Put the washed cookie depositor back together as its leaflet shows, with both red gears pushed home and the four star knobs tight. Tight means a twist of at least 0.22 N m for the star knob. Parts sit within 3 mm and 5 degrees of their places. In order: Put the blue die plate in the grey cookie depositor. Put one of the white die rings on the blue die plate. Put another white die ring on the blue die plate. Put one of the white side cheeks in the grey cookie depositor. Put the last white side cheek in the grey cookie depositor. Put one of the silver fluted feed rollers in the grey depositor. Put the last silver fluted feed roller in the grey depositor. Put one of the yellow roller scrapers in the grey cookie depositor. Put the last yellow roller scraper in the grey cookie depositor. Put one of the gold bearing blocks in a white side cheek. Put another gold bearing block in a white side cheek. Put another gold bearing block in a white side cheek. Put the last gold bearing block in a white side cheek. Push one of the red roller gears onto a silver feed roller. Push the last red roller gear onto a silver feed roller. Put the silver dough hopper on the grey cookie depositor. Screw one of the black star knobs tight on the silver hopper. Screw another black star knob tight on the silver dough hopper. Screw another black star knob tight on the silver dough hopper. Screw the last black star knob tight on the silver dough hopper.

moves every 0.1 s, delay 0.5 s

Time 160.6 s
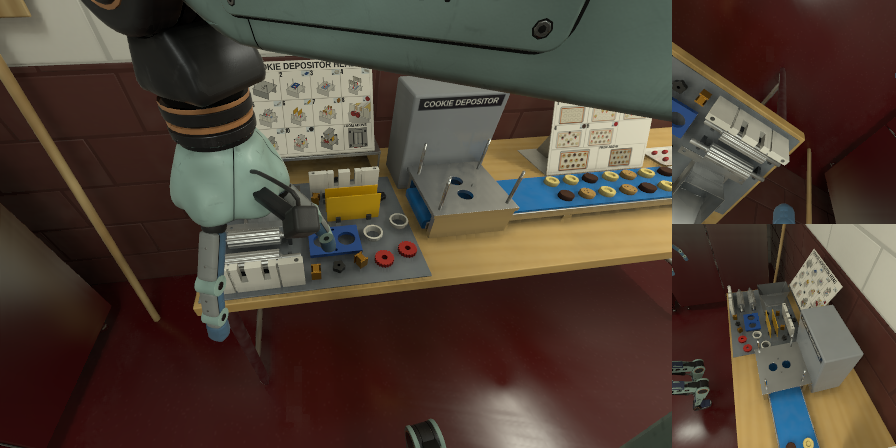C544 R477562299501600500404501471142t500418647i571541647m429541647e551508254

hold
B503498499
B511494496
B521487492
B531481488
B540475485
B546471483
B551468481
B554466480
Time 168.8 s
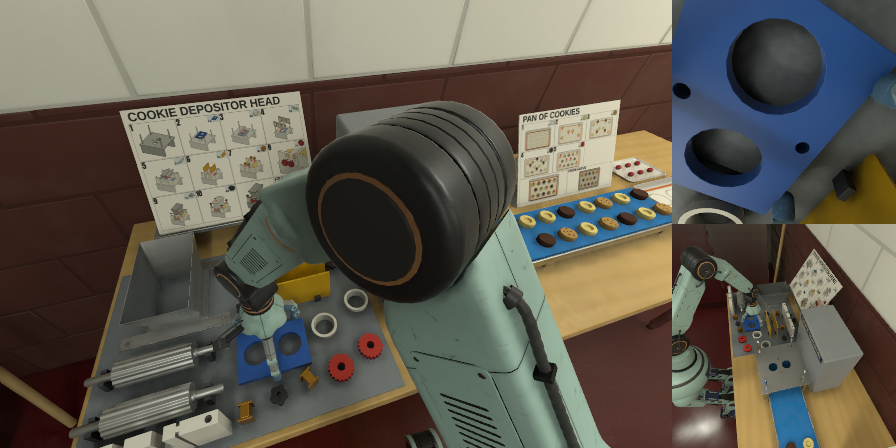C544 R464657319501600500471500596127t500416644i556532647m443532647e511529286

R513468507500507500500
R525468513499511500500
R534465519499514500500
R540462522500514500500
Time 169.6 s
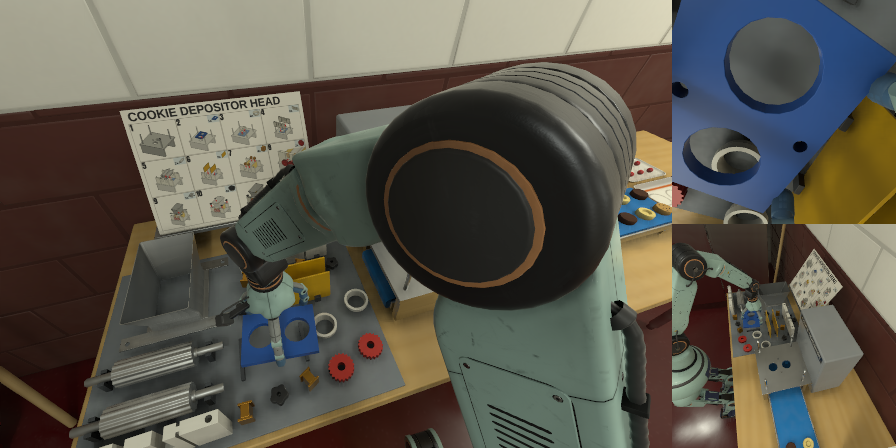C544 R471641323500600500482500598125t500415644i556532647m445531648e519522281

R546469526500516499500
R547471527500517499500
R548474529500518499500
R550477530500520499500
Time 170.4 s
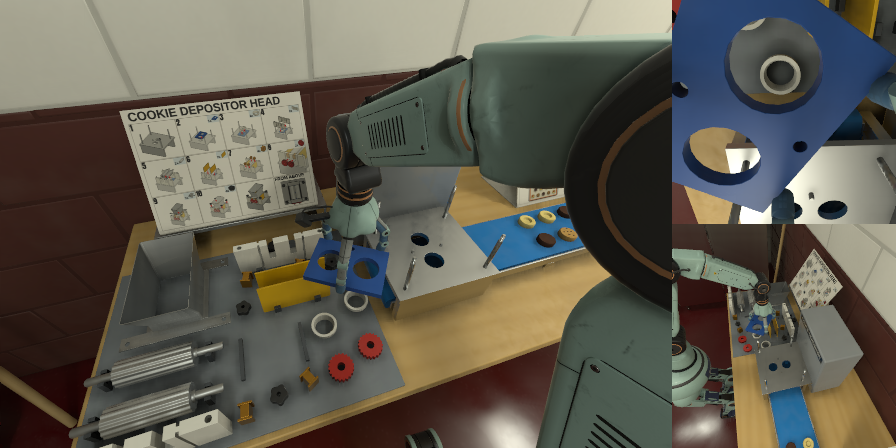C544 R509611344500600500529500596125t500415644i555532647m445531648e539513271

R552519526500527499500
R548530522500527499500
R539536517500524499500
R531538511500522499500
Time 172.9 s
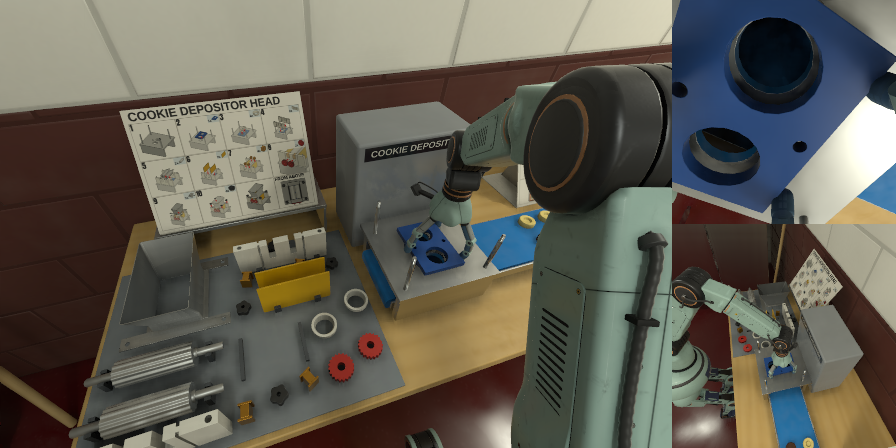C544 R563633369501600499595499530125t500414644i555531647m445530648e551525296

Ri497493500m500498501
hold
hold
Rt500494499i508505500m495502501
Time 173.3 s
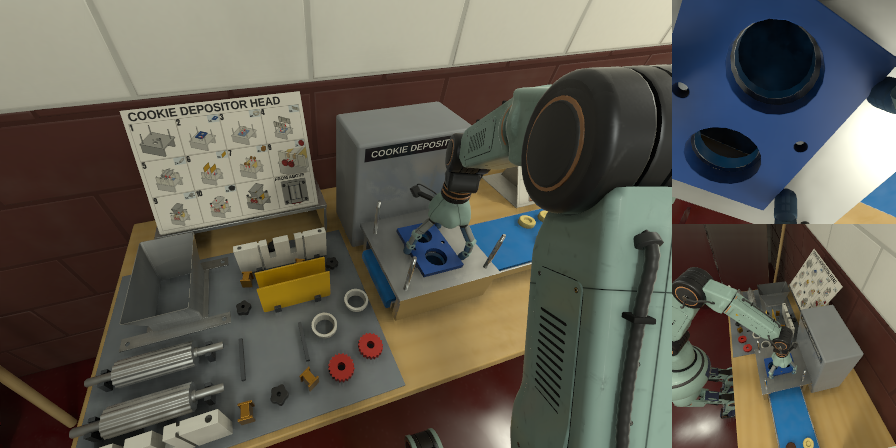C544 R563635369501600499595499530124t500415644i553533646m447533646e551526297

Rt500498500i509507499m494501501
Ri510508498m494502500
R500501500t500495498i506504500m495503500
Ri501499501
Rt500497499m498502500
Rt500502501i498497502
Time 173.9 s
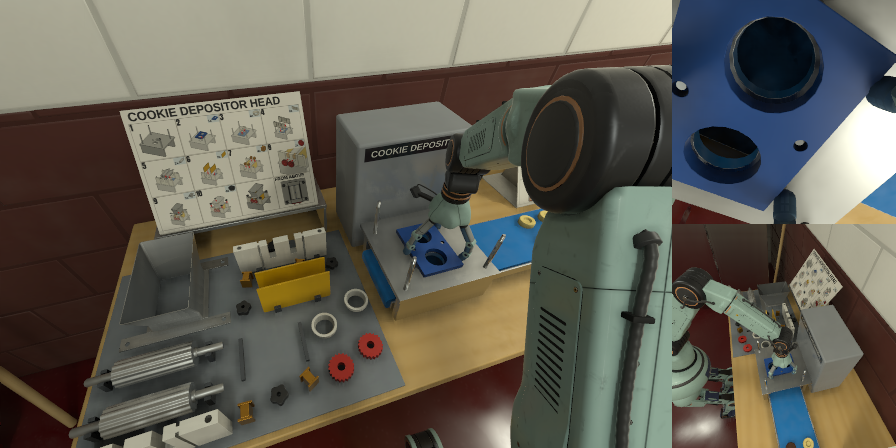C544 R563635369501600499595499530129t500412644i556533646m444533646e551526297

Rt500504501
Rt500504501
Ri499499500
hold
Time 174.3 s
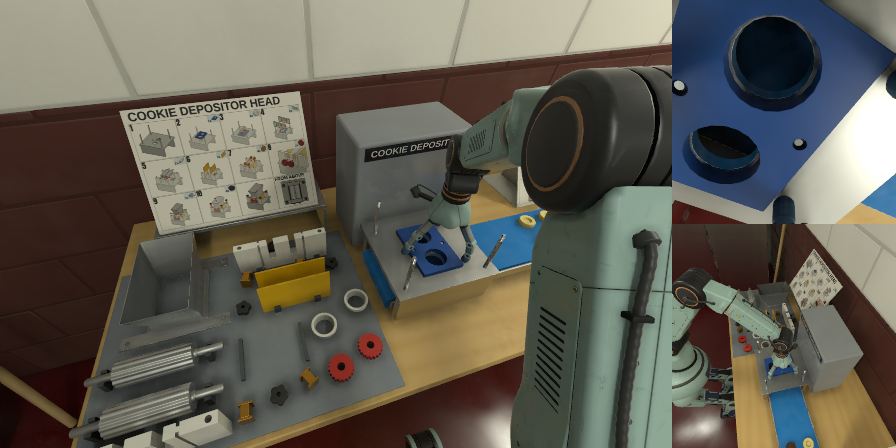C544 R563635369501600499595499530142t500407642i563538645m438536647e551526297

hold
R500493500
R500487500
R500484499
R500484500
R500490500
R500497500
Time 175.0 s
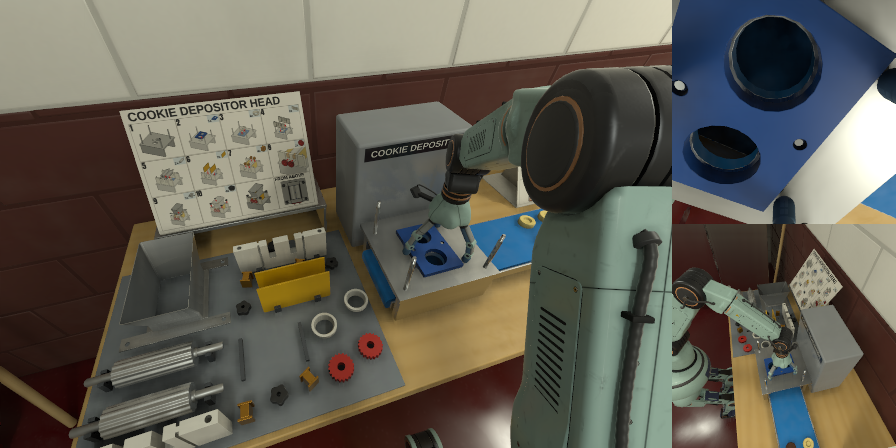C544 R563635369501600499595499530137t500412643i561536646m438536647e551526297

hold
hold
R492492492t500517503i489493500m510494500
R482483482t500521503
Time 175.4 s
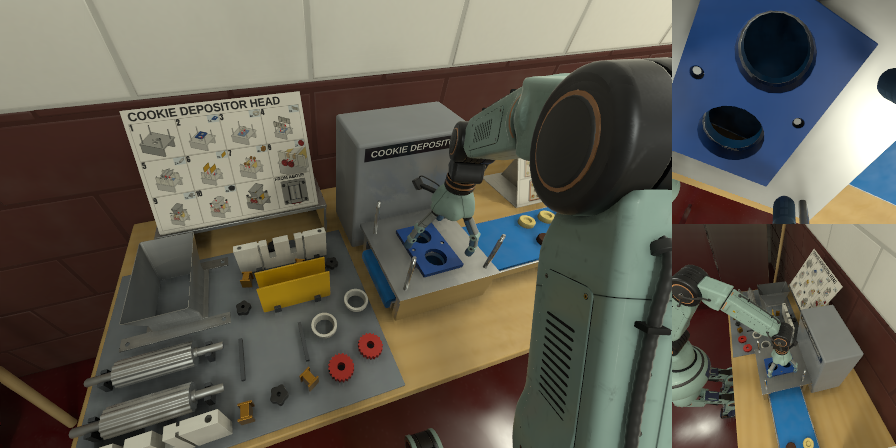C544 R563628369501600499595499530137t500412643i561536646m438536647e551524294

R473474472t500518502i489494500m510494500
R468469466t500511500i489494500m510494500
R464468462500497500500t500507500i489494500m511494500
R461470459499493500500t500507500i491494500m511494500
R459475458499488500500t500508500i496497500m504497500
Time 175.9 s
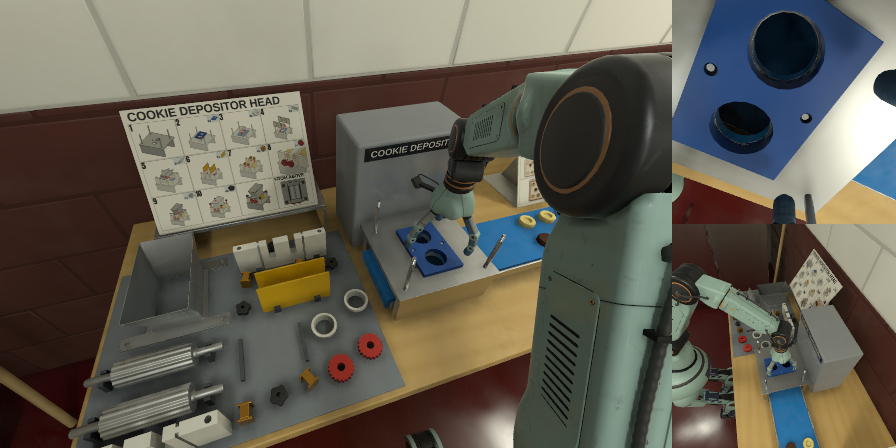C544 R561626367501600499595499530124t500421646i556533647m443533647e550523292

R457483459499482501500t500511500i497498500m504497500
R456498463499476501500t500511500
R457515470498473501500t500511500
R457531477498472501500t500503500i494496499m507496499
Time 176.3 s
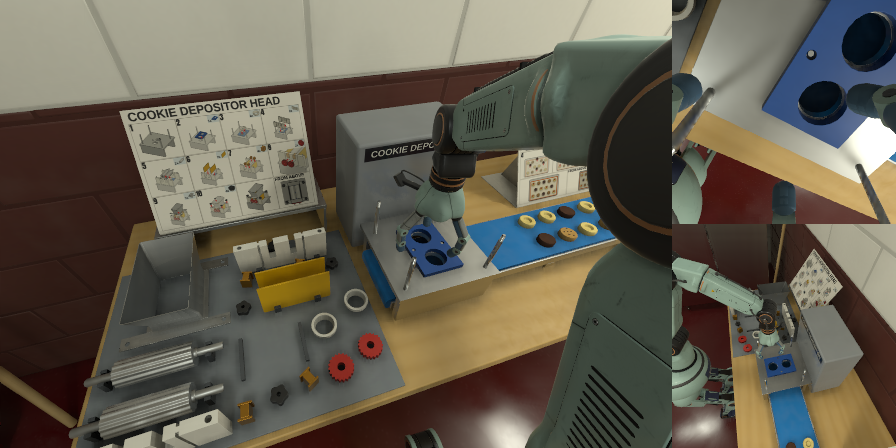C544 R547613352502600500594498533093t500437646i543525646m455526647e546514276

R456542483499472501500t500511499i482490496m518490496
R455548488499474501500t500505500i495497500m505498500
R456549492500476501500t500501500i506503501m495504501
R460547494500479502500
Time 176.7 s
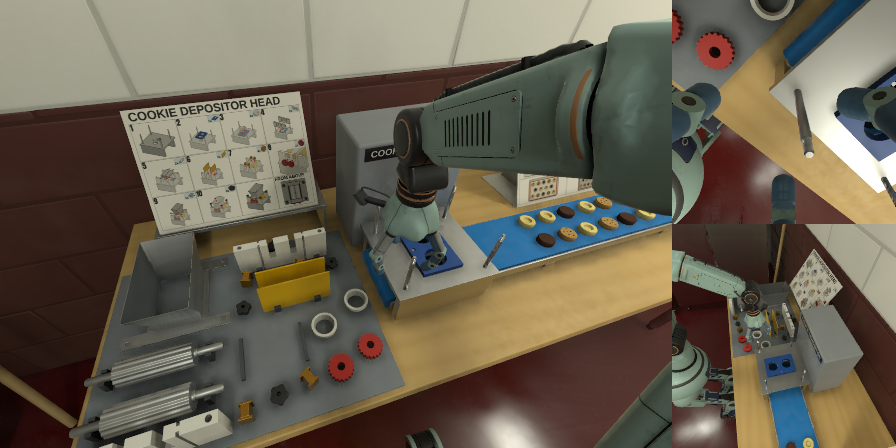C544 R528609335502600500580498559078t500449646i539523646m460523647e545509259

R463544495500482502500m493504501
R469537497500485501500i503502500
R475530498500488501500
R485524499500492501500
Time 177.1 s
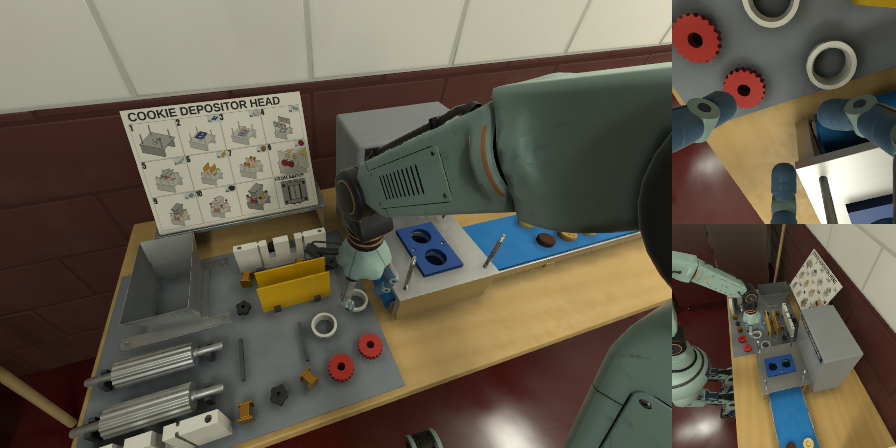C544 R510627328503600499551499586057t500458646i529517645m470517645e542511265

R495517500500496501500
R500509500
hold
hold
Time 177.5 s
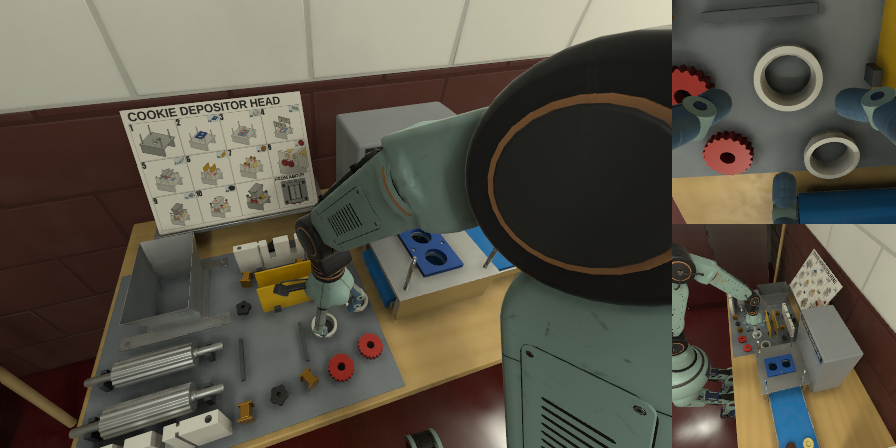C544 R495644326502600500528500596073t500455646i539522646m462522647e531517278

R500500500
R500501500
R500504501500501500500
R501507501
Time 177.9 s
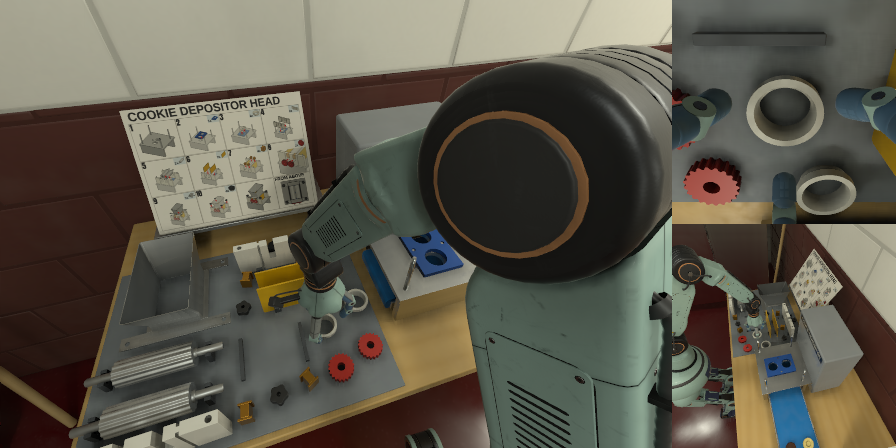C544 R493650326501600499522500597073t500455646i539522646m462522647e527520283

R501510501
R500513500
R500512500
R500509500
hold
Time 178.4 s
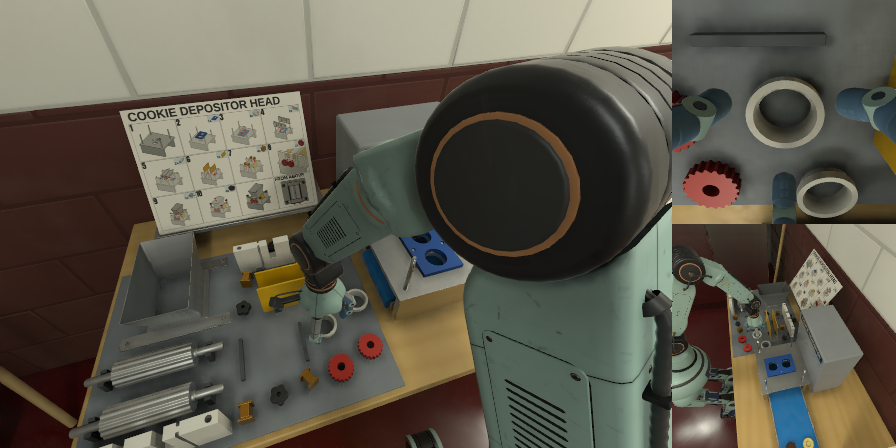C544 R493651326501600500523500597073t500455646i539522646m462522647e527521283

hold
hold
Rt500505500i496498500m504497500
hold
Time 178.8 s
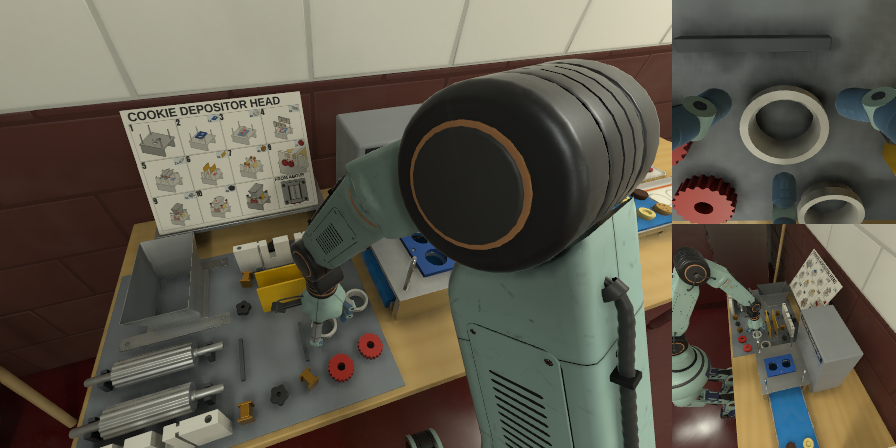C544 R493656326501600499523500597073t500455646i539522646m462522647e525523286

Rt500505500i496498500m504497500
Rt500505500i496498500m505497500
Rt500505500i496498500m505497500
Rt500505500i496498500m505497500
Rt500505500i496498500m505497500
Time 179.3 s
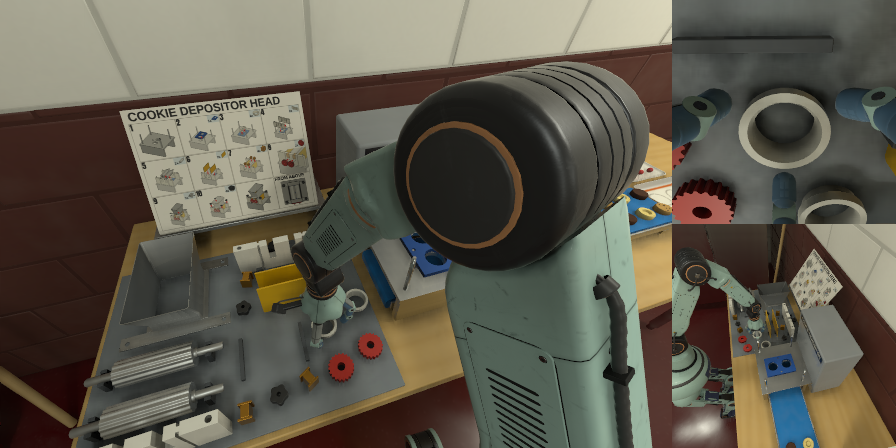C544 R493657326501600500523500597072t500456646i539522646m462522647e524523287

Rt500501500i496498500m502499500
Rt500502499i496498499m505498498
Rt500507498i491495497m510494496
Rt500511497i486492496m515492495
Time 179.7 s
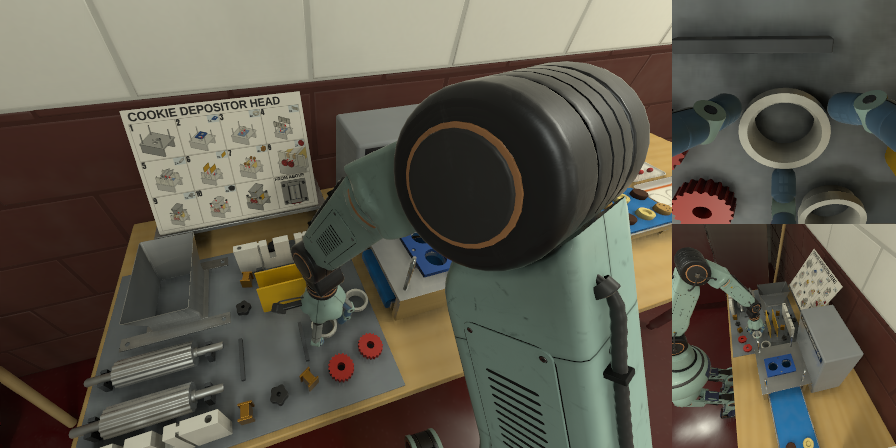C544 R493657326501600500523500597060t500463646i534519646m468518647e524523287

Rt500511497i486492496m514492495
hold
hold
R499486500i487492496
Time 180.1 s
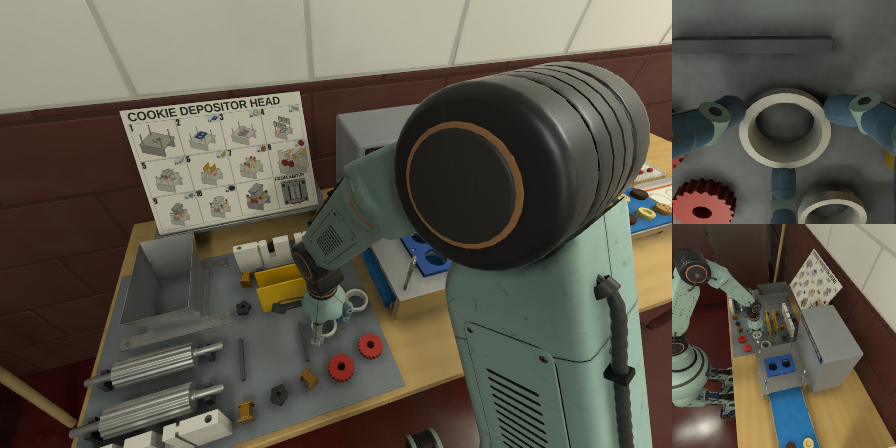C544 R493657326501600500523500597055t500464647i532518647m470517647e524523287

R500473500500501500500
R505471503500503500500
R511474508500505500500
R522476516500507500500
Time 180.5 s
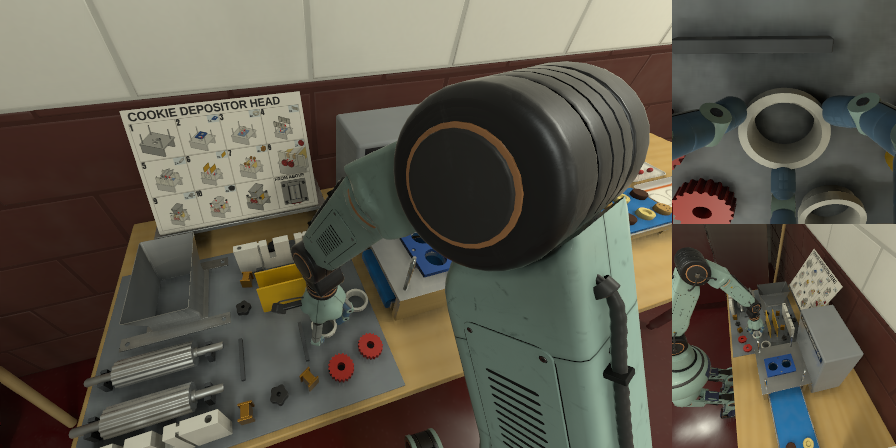C544 R493657326501600500523500597053t500465646i531518646m471516646e524523287

R533475523500510500500
R541475529500513500500
R544475533500514500500
R546477536500515500500
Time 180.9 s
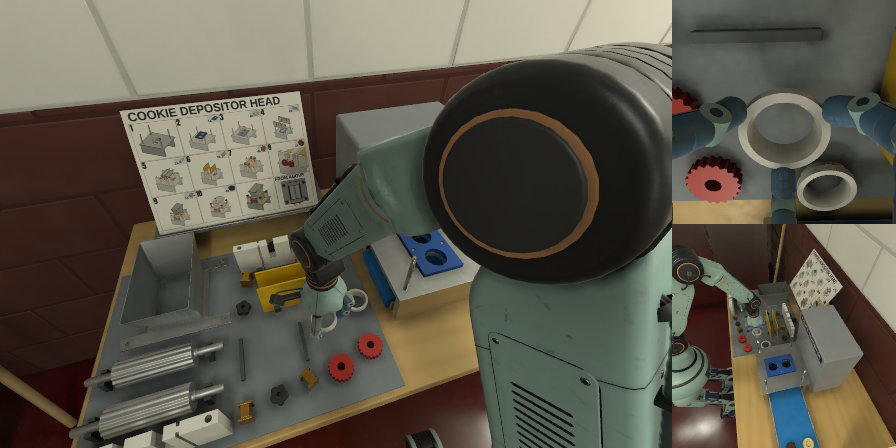C544 R494648327501600500525500597053t500465646i531518646m471516646e528520282

R546480538500517499500
R546483539500518499500
R547486540500518499500
R547490540500517500500
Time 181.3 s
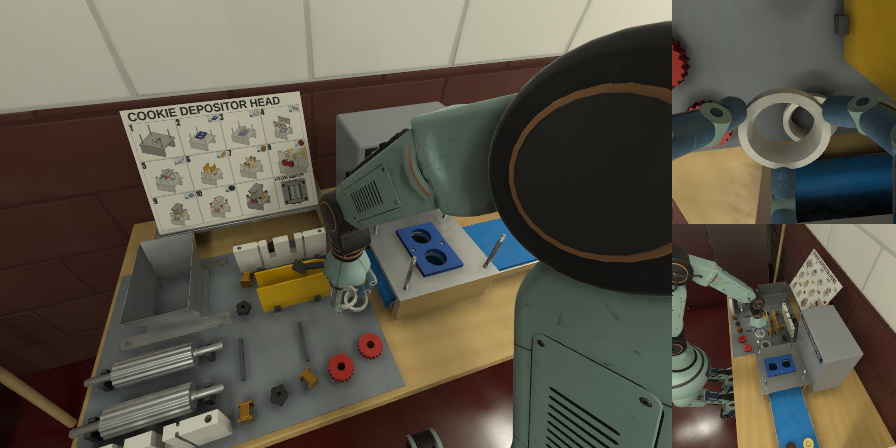C544 R507637336500600500539500592053t500465646i531518646m471516646e536516278

R545493538500516499500
R541496534500514499500
R536498528501512499500
R527501521501510500500
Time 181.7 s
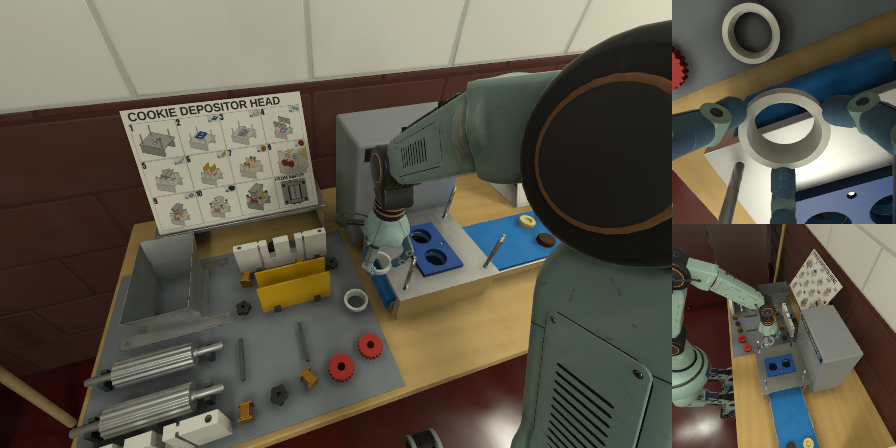C544 R526628352499600499561501580053t500465646i531518646m471516646e541517281

R520504515501508500500
R510509508500505499500
R503512503
R500509500
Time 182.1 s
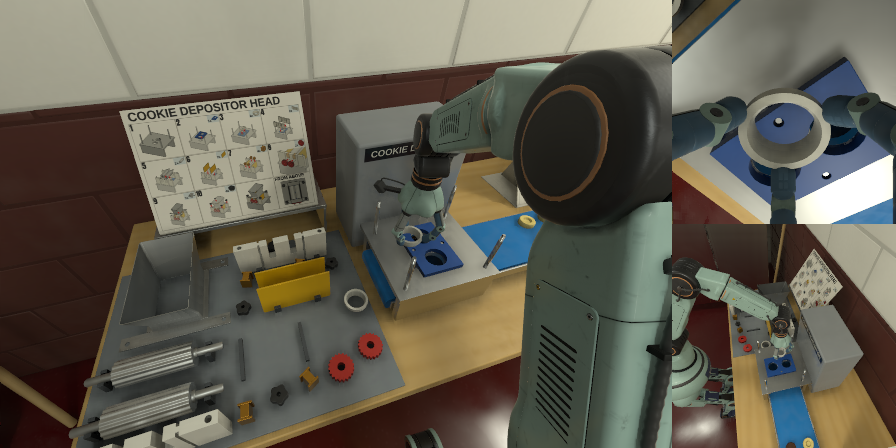C544 R546624368499600499578502563053t500465646i531518646m471516646e546522291

hold
hold
hold
R499502500
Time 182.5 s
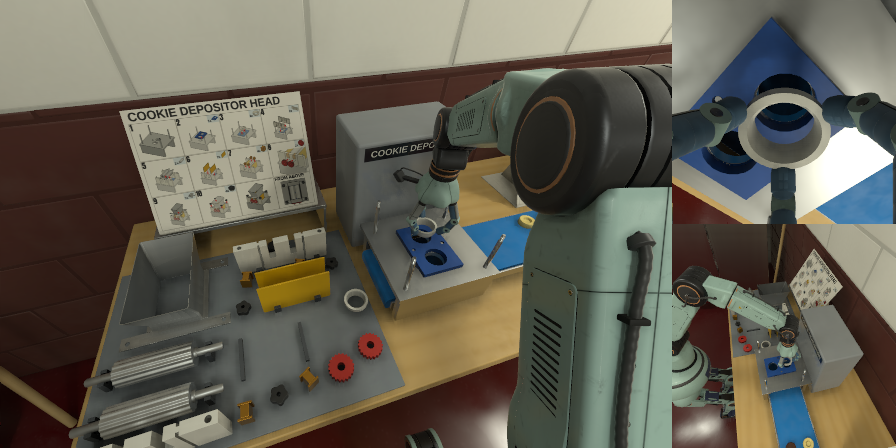C544 R555626375499600499585501553053t500465646i531518646m471516646e549526297

R499504500501500500500
R499504500
R499503500
R500504500
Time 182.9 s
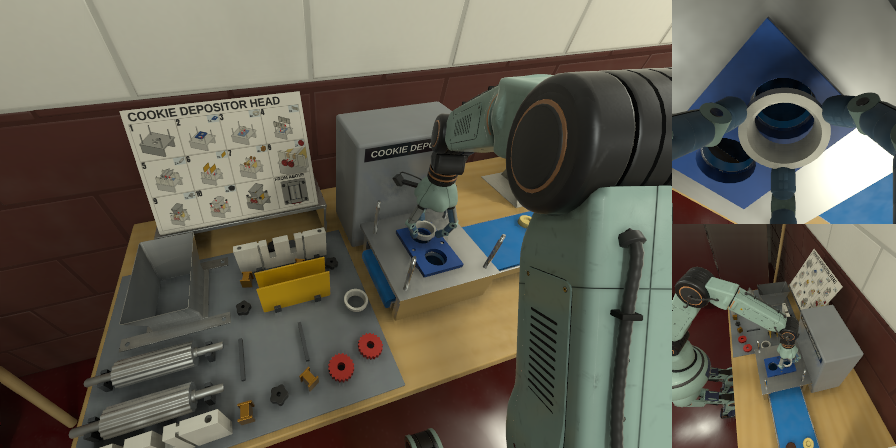C544 R555628375499600499585501553053t500465646i531518646m471516646e549527298

R500504500t500511497i488491496m513493496
R500503500
R500503500
R500504500
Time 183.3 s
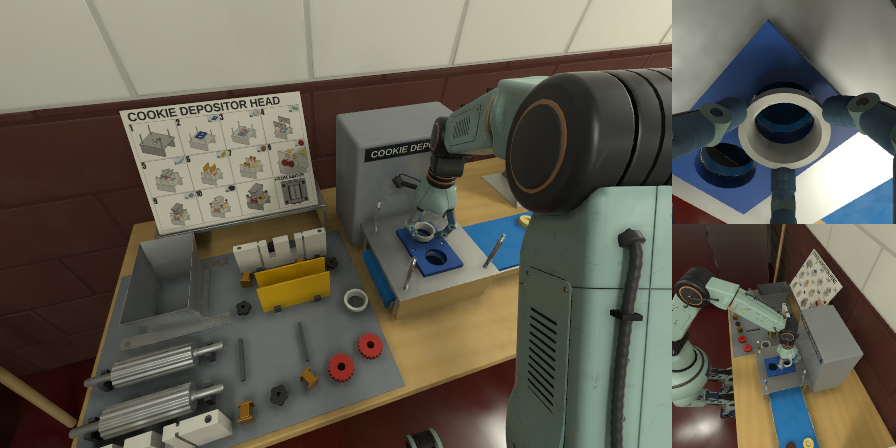C544 R555629375499600500585501553053t500465646i531518646m471516646e549527298

R500503500
R500502500
hold
hold
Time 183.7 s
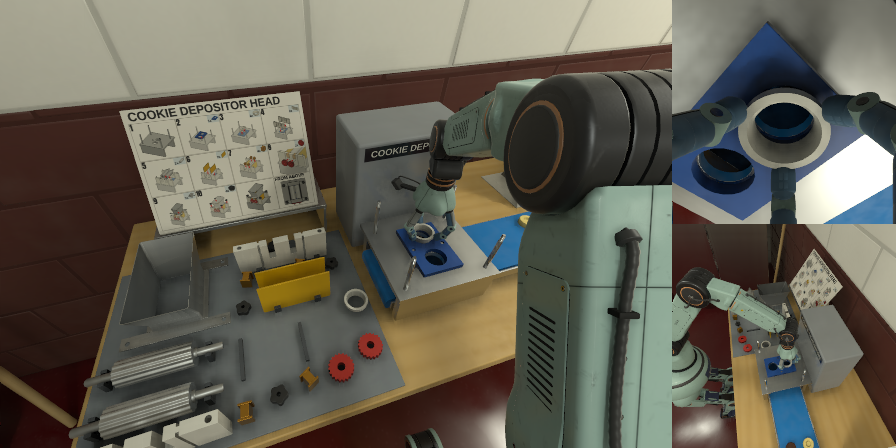C544 R554631375499600500585500553053t500465646i531517646m471516646e549527299

hold
Rt500506498i493496498m506496498
Rt500499500i499500500m501500500
Rt500498500i502501500m498501500
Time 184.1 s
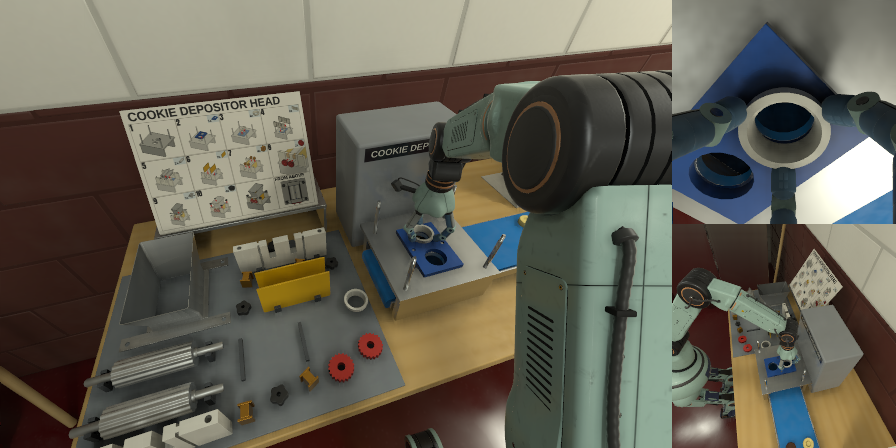C544 R555632375499600500585501553053t500465646i531517646m471516646e549528299

Rt500496500i504502500m497502500
Rt500495500i505503500m494504500
hold
Ri501501500
hold
R500493500
R500482500
R496479496
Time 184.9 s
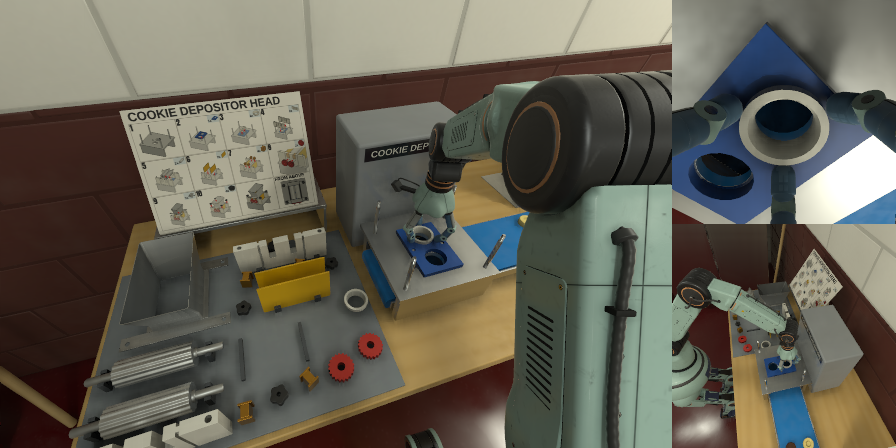C544 R555632375499600500585501553061t500461646i535519646m468518646e549528299

R488487490500501500500
R475496482499503500500
R464500474499504500500
R455503470500505500500
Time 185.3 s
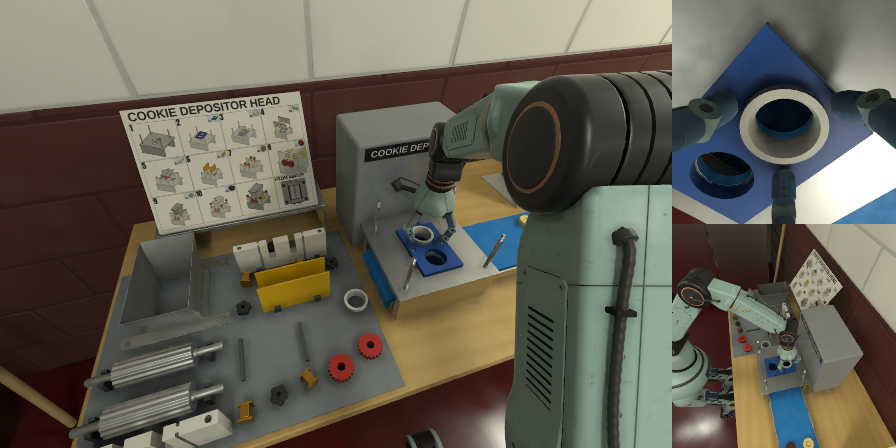C544 R554631375499600500585501553066t500459646i536520646m464521646e549527299

R448505468500506500500
R447509468499507500500
R450515471499509500500
R458524473499509501500
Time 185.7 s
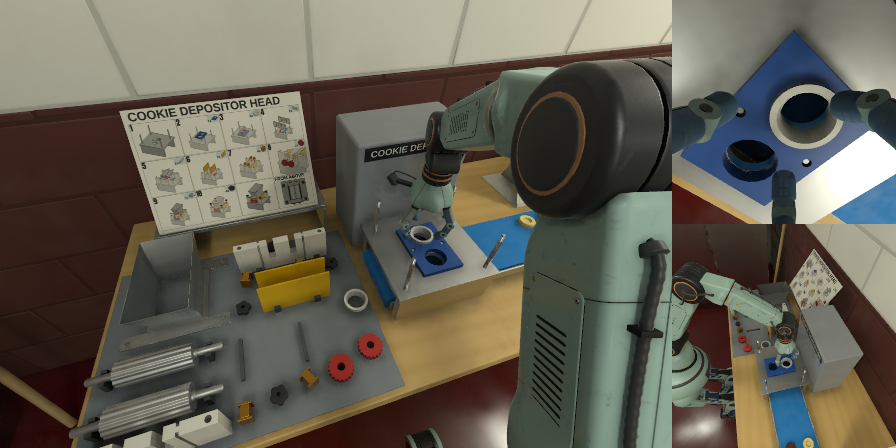C544 R549625371499600500586501551066t500459646i536520646m464521646e546523293

R468533473500508501500
R479535475500507501500
R487531480500505501500
R493527486499503500500
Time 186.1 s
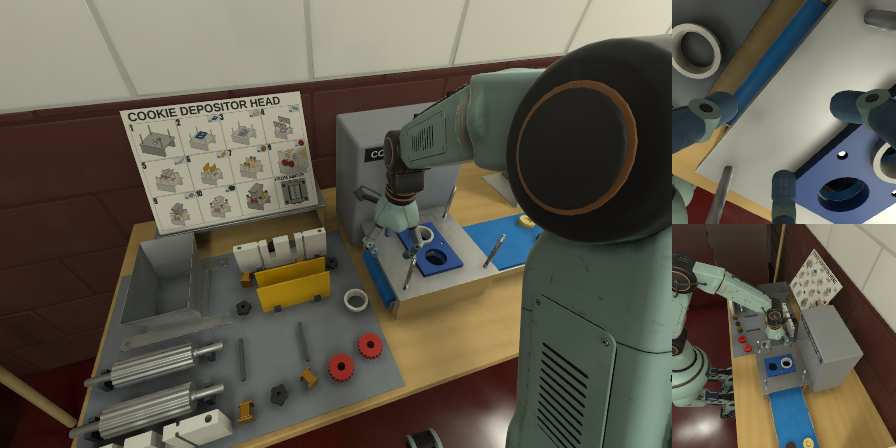C544 R528628358501600500590499543066t500459646i536520646m464521646e540519285

R497520493
R500513498
R500506500
hold
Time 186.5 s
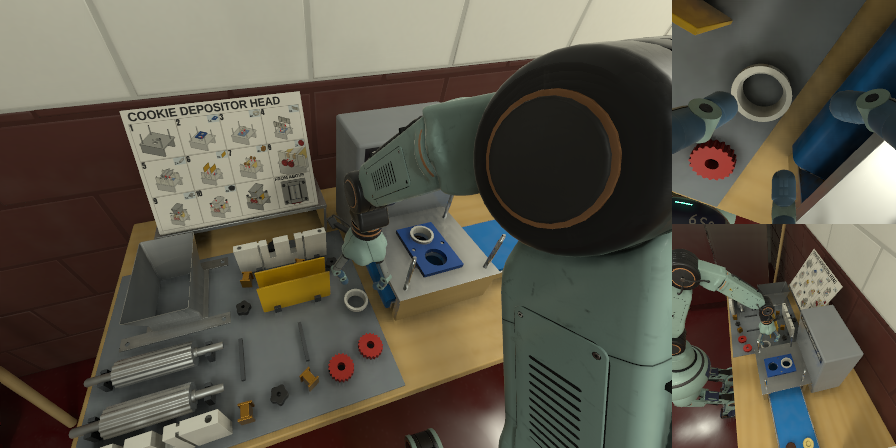C544 R514640346501600500595499532066t500459646i536520646m464521646e535520285

hold
hold
R501503501t500496500i503502500m497502500
R502508501
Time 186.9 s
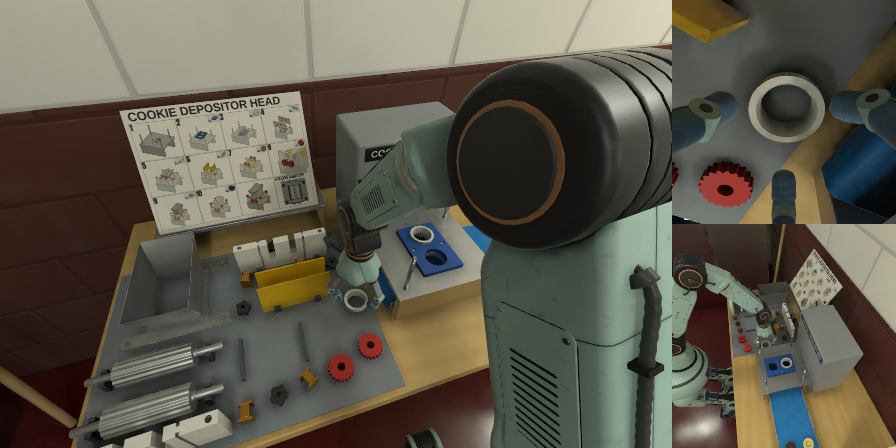C544 R512649342501600499596499529066t500459646i536520646m464521646e533522289

R501511501
R500513500
R500512500
R500509500
R500505500
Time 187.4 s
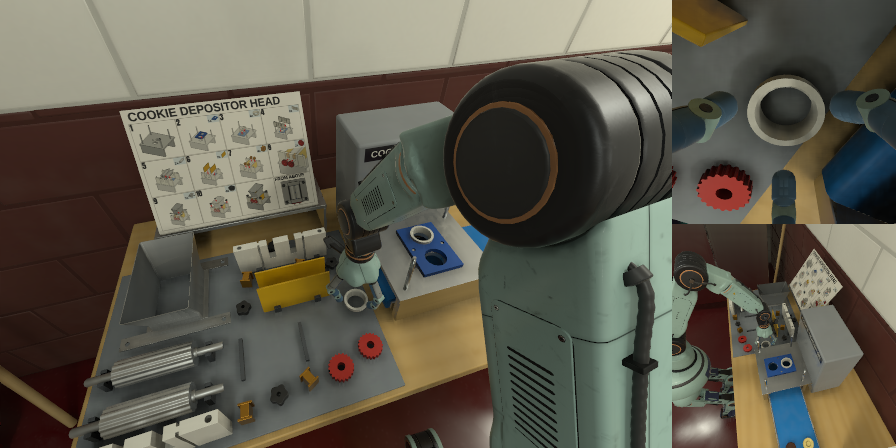C544 R512650343501600499596500529068t500458646i536520646m464521646e533523289

hold
hold
hold
Rt500505500i496498500m504498500
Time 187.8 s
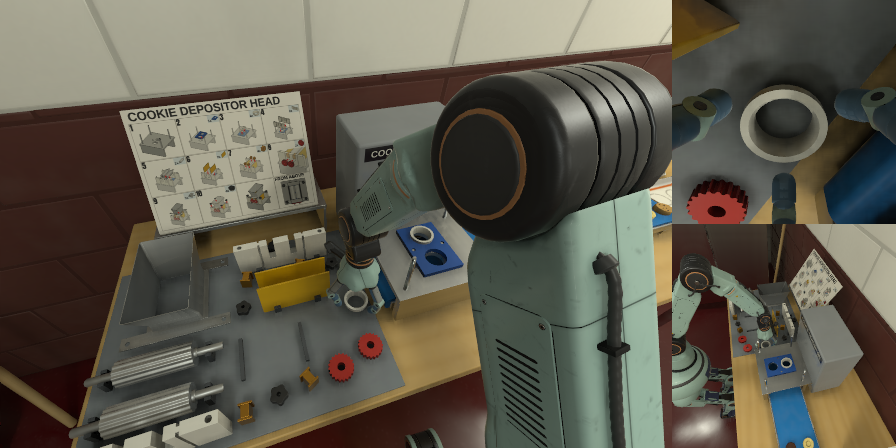C544 R512655343501600499596500529073t500455646i539522646m461522646e532525293

hold
Rt500505500i496498500m504498500
Rt500505500i496498500m504498500
Rt500504500i496498500m504498500
Rt500504500i496498500m504497500
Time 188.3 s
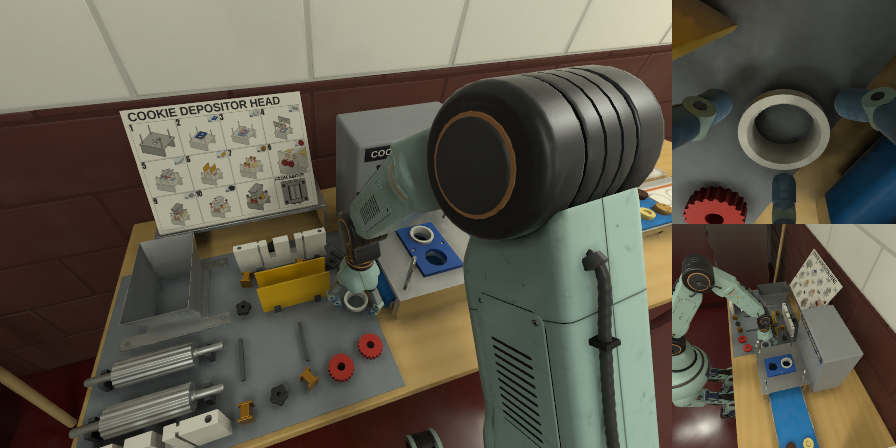C544 R512657343501600499596500529073t500455646i539522646m461522646e531526293

Rt500505500i496498500m504497500
Ri496498500m504497500
Rt500501500i499499500m501500500
Rt500504499i494496498m506497498
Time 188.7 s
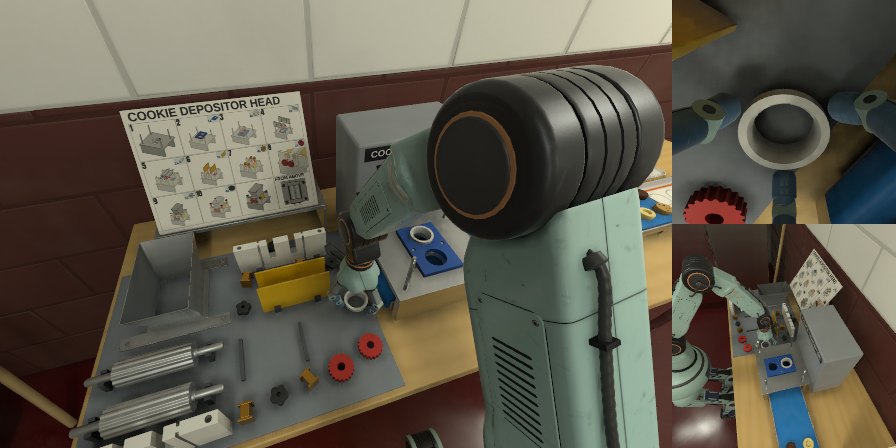C544 R512657343501600499596500529062t500462646i534520646m466520646e531526293

Rt500508497i489493496m511493496
Rt500511497i485492495m514491495
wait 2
R500487500i487493496m513493496
R500473501
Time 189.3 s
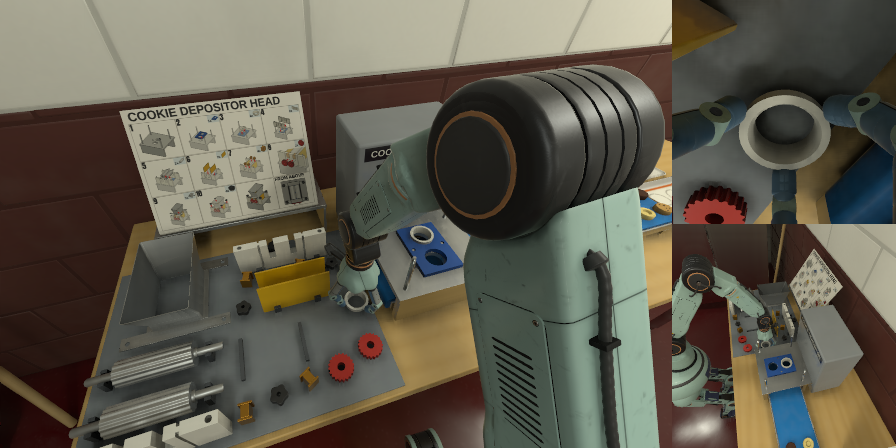C544 R512657343501600499596500529055t500465647i531518647m469518647e531526293

R502468504
R504468508
R509465517500502500500
R516462524500504500500
